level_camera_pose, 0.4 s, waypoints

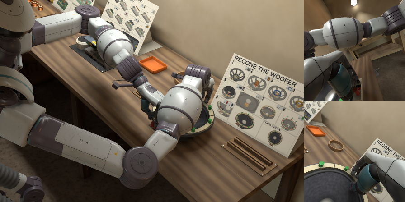R 250 1042 1384, 4 100 6, 53 -7 84, 22, tips 22 37 153, 33 79 154, 9 79 154. L 59 1038 1223, 20 94 -28, -77 33 55, 0, tips 29 -54 100, 26 -59 153, 8 -55 93. Base. Camera 1172, 2 60 80, 100 -3 0
R562761596504600506553493584022t500500500i500500500m500500500 L515760556520594472423533555000t500500500i500500500m500500500 B500500500

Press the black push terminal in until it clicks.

R562761596503600506553494584022i500501500m500501501 L515762556t501499500i499498501
